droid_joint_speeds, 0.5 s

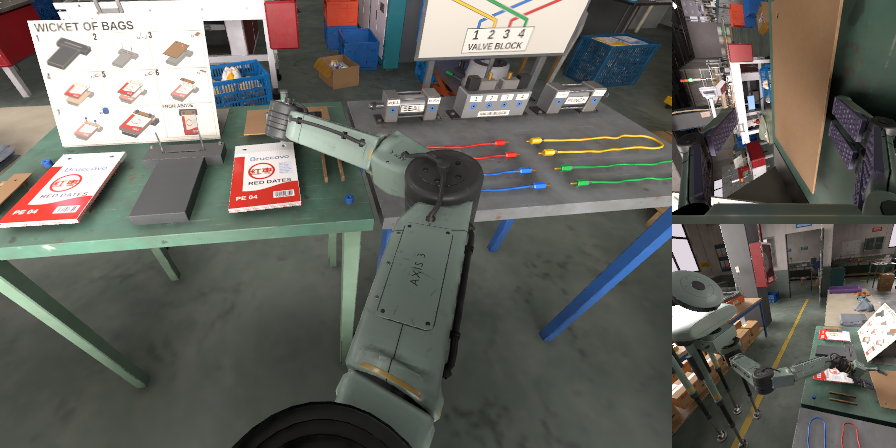R joints 36 99 -97 79 39 -43 -18, 1050 36 58, 92 3 -40, -40 -1 -92, 95. Torso joints 568. Base. Camera 237 -9 449, 70 -8 -71, -11 -99 0

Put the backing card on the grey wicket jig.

[0.04, -0.18, 0.04, 0.08, -0.64, 0.01, 0.34, 0.21, 0.000, 0.000, 0.000, 0.000]
